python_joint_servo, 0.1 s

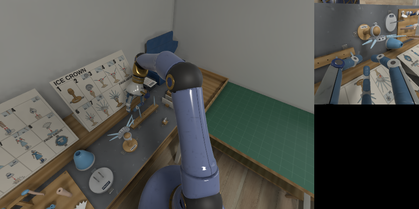R joints 2 38 17 77 15 81 -81, 513 176 189, -33 36 -87, 6 93 36, 25, tips 0 -20 147, 18 10 147, -18 10 147. Torso joints 502. Base. Camera 19 135 726, 67 -14 -73, -20 -98 0
arm.servo_j([0.028, 0.669, 0.299, 1.341, 0.259, 1.421, -1.413])
arm.gripper.move(0.025)
arm.move_thumb(0.000, -0.020, 0.147)
arm.move_index(0.018, 0.010, 0.147)
arm.move_middle(-0.018, 0.010, 0.147)
torso.move(0.502)
base.move(0.000, 0.000, 0.000)

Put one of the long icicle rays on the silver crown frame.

arm.servo_j([-0.053, 0.657, 0.267, 1.335, 0.143, 1.339, -1.390])
arm.move_index(0.017, 0.010, 0.147)
